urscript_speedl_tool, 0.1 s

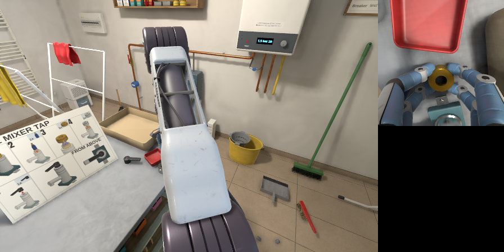R -121 627 709, -1 100 0, -74 0 67, 18, tips 19 -16 145, 18 18 146, -18 17 145, -18 -16 145. Camera 643, 0 57 82, 100 0 0

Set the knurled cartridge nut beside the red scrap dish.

speedl(in_tool([0.000, 0.000, 0.010, -0.01, -0.01, -0.08]), a=5)
rq_move(244)
set_thumb([0.010, -0.110, 0.040])
set_index([-0.020, 0.160, 0.070])
set_middle([-0.020, 0.150, 0.070])
set_ring([-0.020, -0.150, 0.070])
